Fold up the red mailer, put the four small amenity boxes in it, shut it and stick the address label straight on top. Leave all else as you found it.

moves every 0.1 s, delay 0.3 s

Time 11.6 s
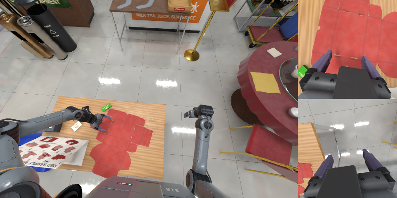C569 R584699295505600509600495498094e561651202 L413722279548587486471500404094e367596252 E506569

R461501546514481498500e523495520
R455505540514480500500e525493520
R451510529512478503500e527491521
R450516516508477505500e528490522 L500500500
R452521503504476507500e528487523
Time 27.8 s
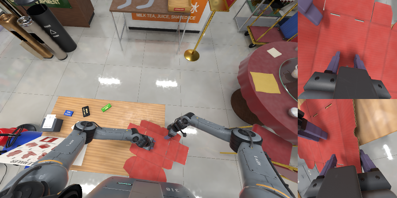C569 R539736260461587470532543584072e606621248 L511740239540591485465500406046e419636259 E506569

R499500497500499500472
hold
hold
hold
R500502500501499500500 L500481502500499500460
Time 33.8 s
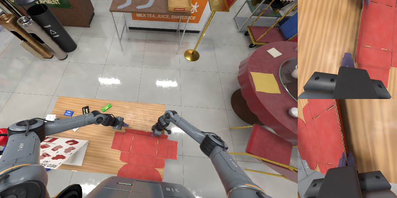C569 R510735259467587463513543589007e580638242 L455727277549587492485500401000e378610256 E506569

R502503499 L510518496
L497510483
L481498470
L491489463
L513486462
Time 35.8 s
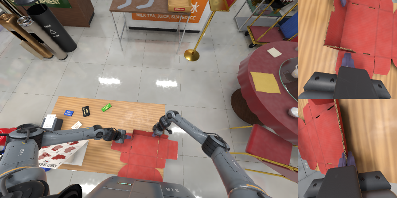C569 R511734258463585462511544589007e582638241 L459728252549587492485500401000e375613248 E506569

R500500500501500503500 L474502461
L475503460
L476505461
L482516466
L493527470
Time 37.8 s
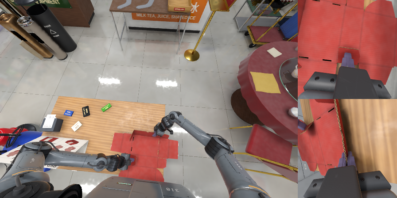C569 R512733258458583463508544590007e586638239 L471729212542591493485500401000e378624234 E506569

hold
hold
L480493503500500498500
L460487506500500496500e470468500
L450487507499500495500e468462499
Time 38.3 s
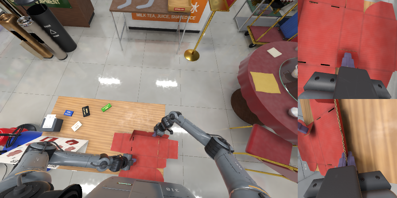C569 R512733258458583463508544590007e586638239 L474730212542591493485500401000e380626234 E506569

L453489507499500495500e472463496
L454496506500500496500
L453504507
L452509507
L453511508
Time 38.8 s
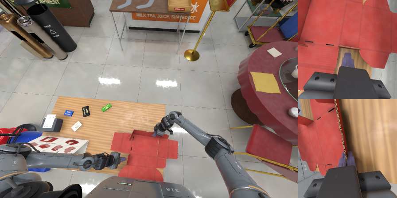C569 R511733258458583464508544590007e586638239 L452725215548587493485500401000e367611233 E506569

L453512507
L453512508
L457513514
L465515523
L482516535
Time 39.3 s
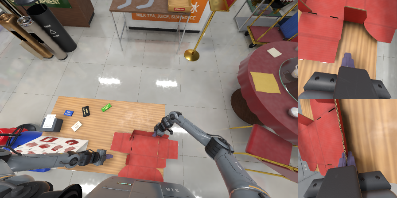C569 R511733258458583464508544590007e586638239 L428729219549587493485501401000e361601230 E506569

L500515542e510512518
L520511538
L532504529
R499501500500500499500 L530486514499500500500
R499503500499500497500 L523469502
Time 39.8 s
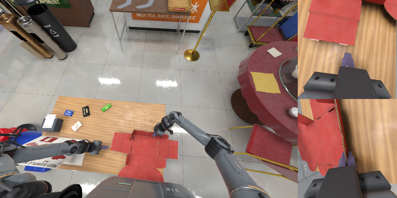C569 R511733258458583463508544590007e586638239 L415738236549587493485501401000e363602234 E506569

R494504501495500497500 L529465496
R494504501492499497500 L541470494
R497504503490499496500 L549479494
R499506502488500496500 L551488493
R498506501488500497500 L556493491e515522512
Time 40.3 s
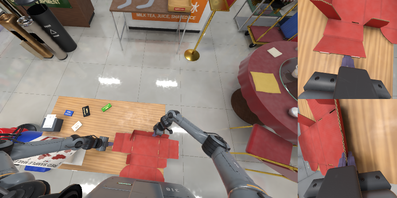C569 R511734259462583459510547587007e582638242 L432727240549587492485500401000e362600237 E506569

R500504501491501498500 L553495490e518524513
L552502491e523529512
L549509491e527532510
L531507494
L506502499
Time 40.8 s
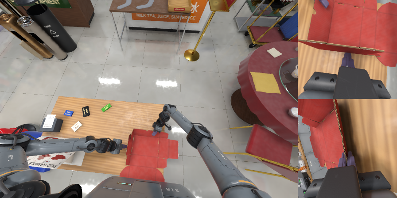C569 R511736260464575445510562578007e563634253 L457721237549587493485500401000e368608241 E506569

L478496504
R498502499 L458493508
R498501498505500497500 L450498512
R499501497511500496500 L452506516
R503500496514501496500 L457511520
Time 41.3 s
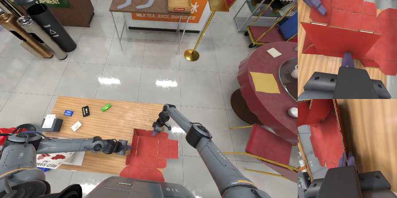C569 R511736260464575444510563577007e562634254 L464722235550586492485500401000e373614243 E506569

R502500496514501496500e534510472 L461512526
R501500498510501497500 L478508537
R501501499504501498530 L496502546e508501519
R501502501501501499500 L507499551
L510498551500500501540
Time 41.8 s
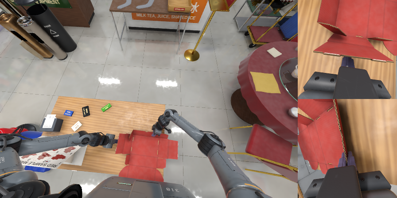C569 R510735258467586460512545588007e578638243 L440726247550587492485500401000e365603240 E506569

L515496547498500502540
L521493541496501503540
L532487525493501506538
R501497502 L541481509490501508500e528504533
R502480509 L544479499489502509500
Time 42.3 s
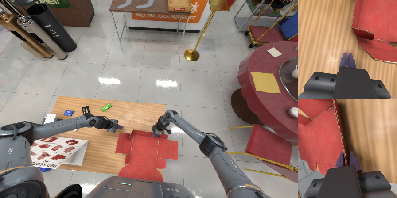C569 R510735258468587462513544589027e580639242 L445725274548587491485498401012e372605252 E506569

R504463519501500500463e515488513 L544480496488502510500
R512461520504500501500e529482513 L546485493488502510500
R521468515507501503500e539482501 L548492490489502509500
R527481507511502505500e546487482 L548504484489502508500
R531492502515502506500e549491467 L544514481490502507500
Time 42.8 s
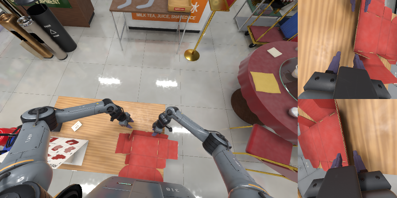C569 R512724264468587464513542590038e583636244 L468715277534590472484476404043e388608269 E506569

R533496499516502507500e546492457 L536520480493501506500
R533496500516502507500 L528524481495501504500
R532499500516502506500 L518527483
R530505500515502506500 L511529484500500501500
R518522498511501505500 L506530484
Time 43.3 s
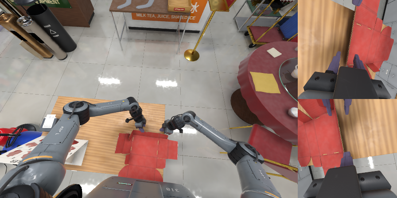C569 R526717267459590485513522597000e608629233 L490719270521587456486459410043e417617279 E506569

R507536497507501503500 L505527486
R499526497 L502516493
R499509499 L500505498
hold
R500500500501500500500 L500500500500500500460
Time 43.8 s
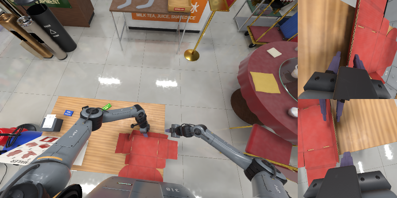C569 R539726266451587507515501599000e619626217 L497736260519587454486456411043e431626274 E506569

L500500500500500500460
L500500500500500500460
hold
hold
L500500500500500500468
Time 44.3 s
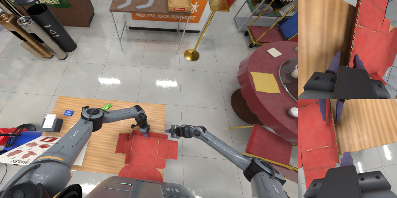C569 R538727266450586508515500599000e618626216 L497736260519587454486456411043e431627273 E506569

hold
hold
L500501501
hold
hold
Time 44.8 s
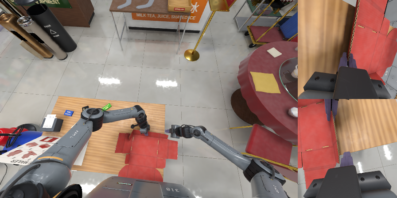C569 R538727266450587508515500599000e618626216 L497736260519587454487456411008e431627273 E506569

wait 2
R495509500500499500500 L500501500501499499500
R491517497500498500500 L500500500501498499500
R500510482
R511498467 L500501499
R500489462499500499500
R477486467
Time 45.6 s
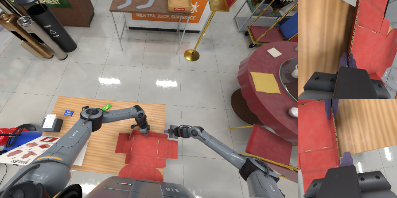C569 R536731265450586507513500599000e615629217 L497736260520587455488456411008e430627273 E506569

R467490478 L499501501500499500500
R470496486
R473498490
R472499494
R470504507
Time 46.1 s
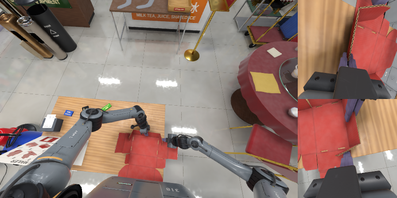C569 R529727248451587506513500599000e619627208 L497736259520587454488456411007e430627273 E506569

R470509519
R481506516
R497501504
R519499489 L501498499500500498500
R535498479 L500495499500500496500
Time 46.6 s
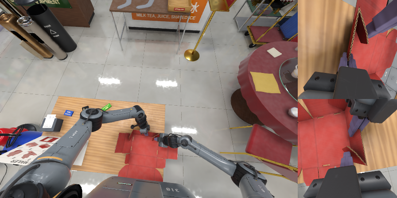C569 R514729251451587506513500599000e609635211 L497736260520587454488456411007e430627273 E506569

R540497474 L500493499499500495500
R537497472e529475483 L500492500499500495500
R530498466 L499492501499500495500
R523500460 L498493501499500495500
R517501456 L498496500
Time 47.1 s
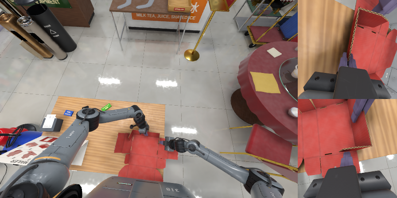C569 R528728242451587506513500599000e617629206 L496733260524585454486456411007e426626273 E506569

R514502456
R514503456
R512505456
R507516462
R499527470
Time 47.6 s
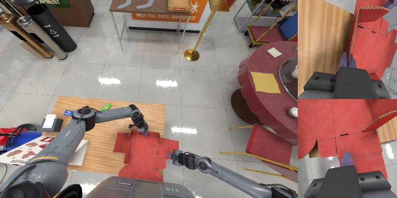C569 R539728219451587506513501599000e627618195 L496731260529584453484456412007e422625273 E506569

R482525483
R470515494
R477495500500500496500
R488476503499500493500 L502499499500499499500
R484468505499500494500
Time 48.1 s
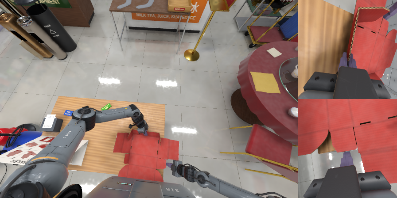C569 R537738203451587506513500599000e623621187 L496731260529584453484456412007e422625273 E506569

R469469506
R457481506e485517502
R455496506 L500500500
R462505507
R471510504
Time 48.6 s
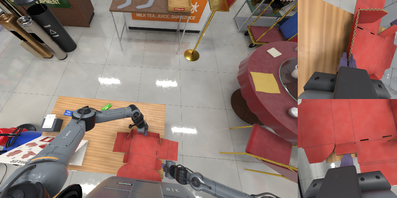C569 R523725205457590505513500599000e621623186 L496731260529584453483457412007e422625273 E506569

R476512503
R477511503
R485506503
hold
R501500500
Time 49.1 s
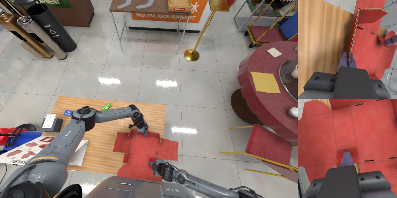C569 R505729207457590505513500599000e607635187 L496731260529584453483456412007e422625273 E506569

hold
hold
R520493497501500502500
R540487494501500504500
R550486493500500504500
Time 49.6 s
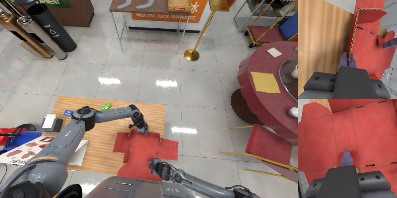C569 R503730208457590505513500599000e604637187 L496731260529584454484457411007e422625273 E506569

R547488493500500504500
R546496493500500503500
R548504493500500502500
R548509494
R547511493
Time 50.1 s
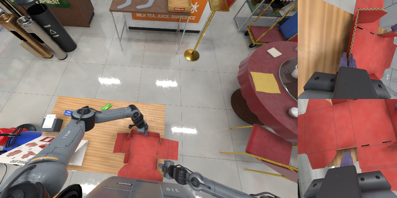C569 R522725205452588506513500599000e620624186 L496731260529584454484456411007e421625273 E506569

R548512493
R547512495
R545513503
R540515513
R527516528
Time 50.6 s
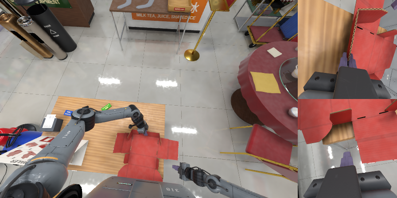C569 R551730201451587506513500599000e631610187 L496731260529584454484456411007e421625273 E506569

R511515539e496511517
R491511542
R478504537
R476486521 L500503500500500501500
R476468510 L503505499499501503500
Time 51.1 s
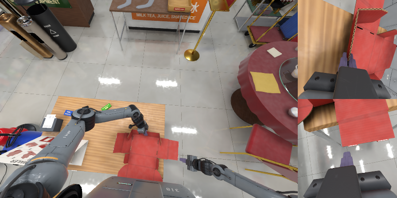C569 R566738215451587506513500599000e632610192 L496731260529584454484456411007e422626273 E506569

R470464506 L506507497496501504500
R460470505 L504509499493501505500
R451480507 L502509501491500505500
R448488507 L502508501490500505500
R447492506 L500506501490500505500
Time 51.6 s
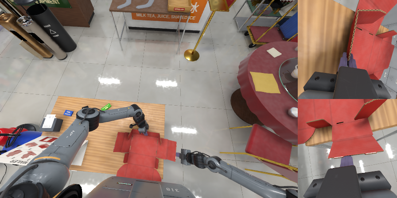C569 R553728223451587506513501599000e632611195 L496733260525584452486454412008e426626273 E506569

R447494506 L500504501492499505500
R447502506 L501502500496499503500
R450509506 L501502500
R469508503
R494502500
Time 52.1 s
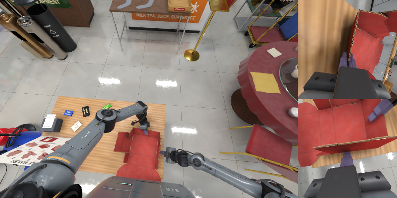C569 R526721227451587506513500599000e622623197 L497736261519575437488438423008e448627272 E506569

R523496497
R543493493 L502502499
R551498488e531468494 L501501498506499501500
R550506484500500500528e527469494 L500500497512500501500
R544510479501499500500 L497500498515499500500
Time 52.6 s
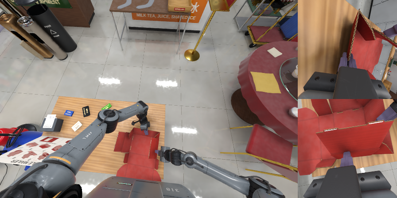C569 R518722228451587506513500599000e616630198 L497736261519574436488437423007e450627272 E506569

R540509473501497499500 L498500498516499499500
R524502462502493498500 L498500498517499499500
R507495454503490496540 L498500498517499498500
R497492458504487495540 L498500497516499498500
R494492469505484494531 L498501497516499498500e479499496
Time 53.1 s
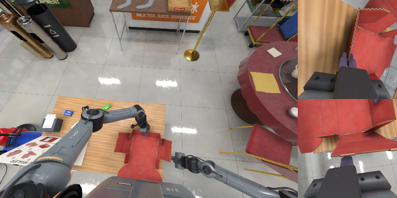C569 R543725216452587505509499600004e629614194 L497735259520587455487457411008e431627273 E506569

R492494481505484493500 L499501497516499498500
R491495489504484494500 L499501497516499498500
R491496495504484494500 L499501496514499498500
R491497499505484494500 L499502497511499499500
R490497499505484494500 L499502499507499499500
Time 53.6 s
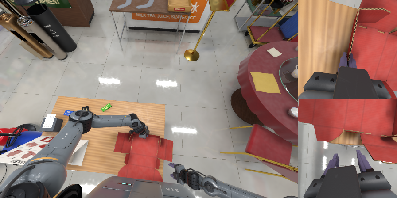C569 R541721198460592500481491598057e631611188 L497735258524596483486486402008e418627270 E506569

R490496499505483494500
R491497499504483494500
R491498500504484494500
R490498501505485493500
R489498500505484494500
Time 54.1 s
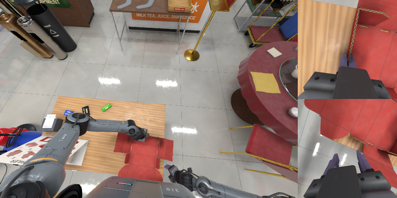C569 R536719197471596498450487585057e627616189 L497734257526597496487500401007e413628268 E506569

R489499500505484494500
R490500502505484494500
R489500501504484494500e485517515
R490501502505484493500
R489502503505484494500
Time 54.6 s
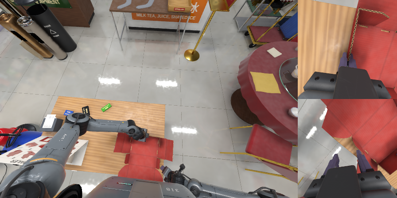C569 R531719197483598500427487567057e621624191 L497734257526597496487499401007e413628268 E506569

R488503502504484494500
R488502502505484494500
R488502503505484494500
R488503503505484493500
R489502502504485494500
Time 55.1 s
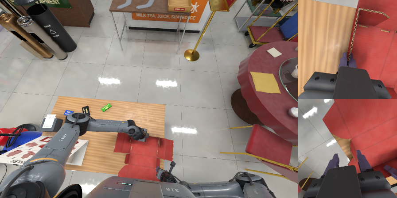C569 R523719198495600505407493537057e611634202 L497734257526597496487500401007e413628268 E506569

R494501502502491496500
hold
hold
R500500500500500500500
hold
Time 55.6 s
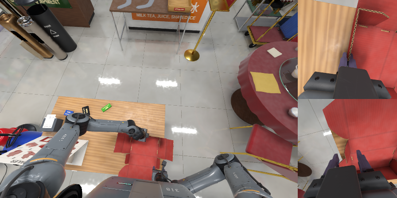C569 R518720199502599512401500513057e597641221 L496734257526597496487500401007e413628268 E506569

R500503500
R501515500502500500500
R501528501503500500500
R498529502502500500500
R497524502501500500500
R496520504
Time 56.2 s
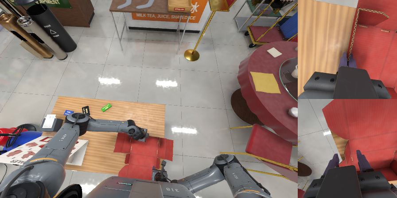C569 R519723199502599513401501513057e596641220 L496734257526597496487500401007e413628268 E506569

R497518504
R498511502
hold
hold
R500499500500500500460
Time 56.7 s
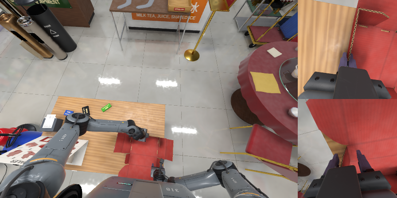C569 R517737201502599515401500513057e593644212 L496734257526597496487500401007e413628268 E506569

R500500500500500500460
R500500500500500500460
hold
R501500499500500500460
R501500499500500500464
R500500500
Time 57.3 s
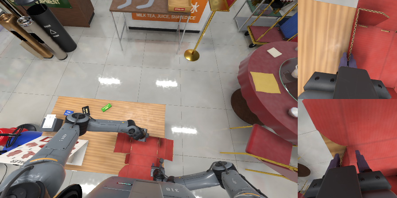C569 R517738201502599515401500513043e593644212 L496734257526597496487500401007e413628268 E506569

hold
hold
hold
R500499501
R501495508
